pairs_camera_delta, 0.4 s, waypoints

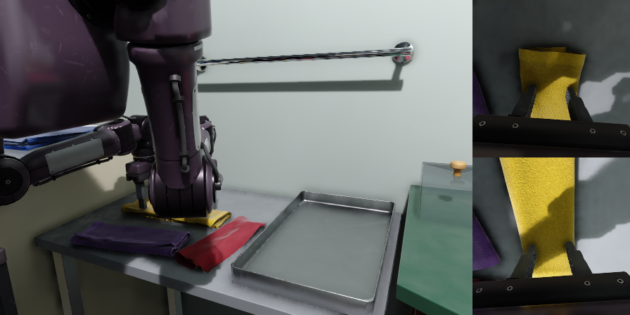R -90 132 923, 4 97 24, 45 -24 86, 46. L -245 122 992, 4 97 24, 45 -24 86, 46. Base. Camera 1104, -4 -97 -25

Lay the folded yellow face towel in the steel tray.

R: position x=+1 y=+6 z=+2 | L: position x=+0 y=+6 z=+2
